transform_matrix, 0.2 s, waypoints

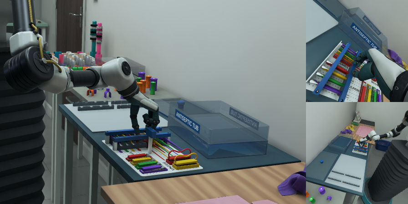R 319 -391 57, 0 0 -100, 95 -33 0, 18, tips 15 30 125, 24 63 126, 6 63 125, -10 40 66, -22 39 60. Base. Camera -784 -1488 542, 70 67 -24, 70 -71 6
matrix: 0.327 0.945 -0.002 0.319 0.945 -0.327 0.000 -0.391 -0.001 -0.002 -1.000 0.057; gripper: 0.018; thumb: 0.015 0.030 0.125; index: 0.024 0.063 0.126; middle: 0.006 0.063 0.125; ring: -0.010 0.040 0.066; little: -0.022 0.039 0.060
base: 0.000 0.000 0.000

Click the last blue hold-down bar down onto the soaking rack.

matrix: 0.327 0.945 -0.001 0.319 0.945 -0.327 0.000 -0.391 0.000 0.000 -1.000 0.052; thumb: 0.015 0.030 0.124; index: 0.024 0.064 0.126; little: -0.021 0.039 0.060
